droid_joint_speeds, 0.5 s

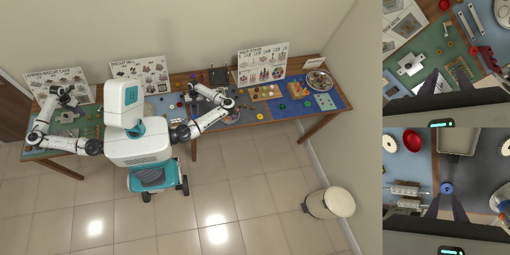R joints 97 69 -107 108 -79 92 40, 342 -352 862, -31 2 -95, -4 -100 0, 34. L joints 116 77 -109 97 -84 96 -6, 420 461 962, 0 0 -100, -42 -91 0, 52. Torso joints 333. Base. Camera -426 -228 2175, 45 -5 -89, -15 -99 -2

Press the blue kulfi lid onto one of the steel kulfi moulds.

[-0.14, -0.03, -0.04, -0.04, -0.09, -0.15, -0.02, 0.73, 0.00, 0.00, 0.00, 0.00, 0.00, 0.00, 0.00, 0.59, 0.000, 0.000, 0.000, 0.000]
